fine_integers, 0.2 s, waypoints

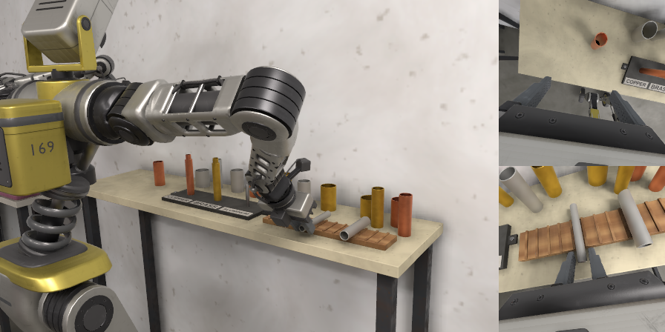R 360 -372 23, 67 -1 -74, -2 -100 0, 25. L 389 304 191, 18 0 -98, -2 -100 0, 110. Base. Camera -481 -879 393, 77 60 -22, 61 -79 -4
36002,-37159,2296,29268,-238,11301,2532,38866,30435,19114,31272,-317,2767,11000,0,0,0

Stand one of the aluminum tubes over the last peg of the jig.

35960,-37151,2203,29278,-247,11273,2532,38876,30435,19145,31274,-316,2773,11000,-3,0,0
